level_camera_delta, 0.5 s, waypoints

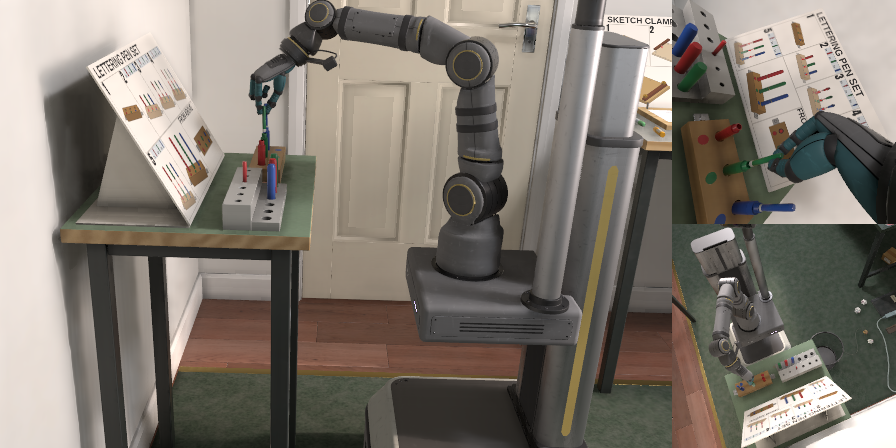R -137 341 1491, -17 98 12, -87 -9 -49, 0, tips 13 31 104, 14 46 106, 6 36 57. Base. Camera 472, 1 37 93, 100 -4 0

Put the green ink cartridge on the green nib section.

R500509500501500499501t501505498i501495499m500500500
